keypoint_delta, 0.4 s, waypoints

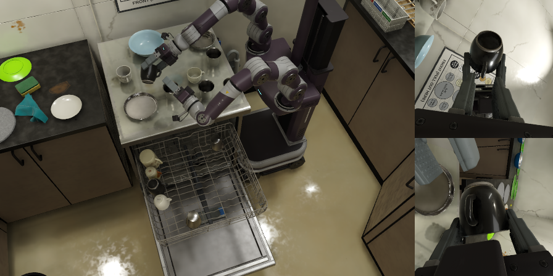R -247 1171 1067, -79 48 -39, -34 -86 -38, 70. L -168 1184 1008, -70 -20 69, -15 -90 -41, 28. Base. Camera 2241, 0 85 53, 100 0 0

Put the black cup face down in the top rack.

R502500494496491498503507505 L502501495500499499500499500 B500592499
